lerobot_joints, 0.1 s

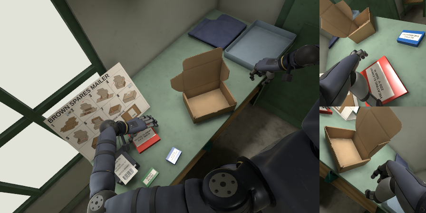R joints 81 80 -89 140 59 -56 42, 405 -226 964, 0 0 -100, 89 45 0, 21, tips 15 22 124, 15 71 126, 6 43 75, -10 40 66, -21 39 60. L joints 62 69 -81 85 120 -62 -81, 479 355 845, 0 0 -100, -13 99 0, 96, tips 15 36 107, 21 -129 107, 4 -130 108, -12 -130 105, -31 -125 83. Torso joints 694. Camera 69 321 1712, 51 -11 -86, -43 -89 -14
{"right_j1.pos": 81.2, "right_j2.pos": 79.7, "right_j3.pos": -89.3, "right_j4.pos": 140.0, "right_j5.pos": 58.9, "right_j6.pos": -56.2, "right_j7.pos": 42.1, "right_grip.pos": 21, "right_thumb_x.pos": 14.9, "right_thumb_y.pos": 21.9, "right_thumb_z.pos": 124.4, "right_index_x.pos": 15.5, "right_index_y.pos": 71.3, "right_index_z.pos": 125.5, "right_middle_x.pos": 6.1, "right_middle_y.pos": 43.5, "right_middle_z.pos": 74.6, "right_ring_x.pos": -10.3, "right_ring_y.pos": 40.4, "right_ring_z.pos": 65.7, "right_little_x.pos": -21.0, "right_little_y.pos": 39.2, "right_little_z.pos": 59.7, "left_j1.pos": 62.5, "left_j2.pos": 69.1, "left_j3.pos": -80.6, "left_j4.pos": 85.2, "left_j5.pos": 120.2, "left_j6.pos": -62.3, "left_j7.pos": -81.4, "left_grip.pos": 100, "left_thumb_x.pos": 15.2, "left_thumb_y.pos": 35.9, "left_thumb_z.pos": 106.6, "left_index_x.pos": 20.8, "left_index_y.pos": -129.4, "left_index_z.pos": 106.7, "left_middle_x.pos": 4.0, "left_middle_y.pos": -130.2, "left_middle_z.pos": 108.0, "left_ring_x.pos": -12.4, "left_ring_y.pos": -130.4, "left_ring_z.pos": 104.6, "left_little_x.pos": -30.8, "left_little_y.pos": -125.0, "left_little_z.pos": 83.4, "t1.pos": 693.9}

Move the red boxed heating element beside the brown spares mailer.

{"right_j1.pos": 81.3, "right_j2.pos": 79.8, "right_j3.pos": -89.3, "right_j4.pos": 140.0, "right_j5.pos": 59.0, "right_j6.pos": -56.3, "right_j7.pos": 42.0, "right_grip.pos": 21, "right_thumb_x.pos": 14.8, "right_thumb_y.pos": 21.8, "right_thumb_z.pos": 124.3, "right_index_x.pos": 15.3, "right_index_y.pos": 71.6, "right_index_z.pos": 125.5, "right_middle_x.pos": 6.1, "right_middle_y.pos": 43.5, "right_middle_z.pos": 74.9, "right_ring_x.pos": -10.4, "right_ring_y.pos": 40.4, "right_ring_z.pos": 65.4, "right_little_x.pos": -21.0, "right_little_y.pos": 38.8, "right_little_z.pos": 59.9, "left_j1.pos": 62.7, "left_j2.pos": 68.5, "left_j3.pos": -83.7, "left_j4.pos": 84.2, "left_j5.pos": 121.2, "left_j6.pos": -59.4, "left_j7.pos": -83.2, "left_grip.pos": 100, "left_thumb_x.pos": 14.8, "left_thumb_y.pos": 36.1, "left_thumb_z.pos": 106.7, "left_index_x.pos": 20.7, "left_index_y.pos": -129.4, "left_index_z.pos": 106.7, "left_middle_x.pos": 4.1, "left_middle_y.pos": -130.0, "left_middle_z.pos": 108.3, "left_ring_x.pos": -12.3, "left_ring_y.pos": -130.5, "left_ring_z.pos": 104.5, "left_little_x.pos": -30.6, "left_little_y.pos": -125.0, "left_little_z.pos": 83.7, "t1.pos": 693.3}
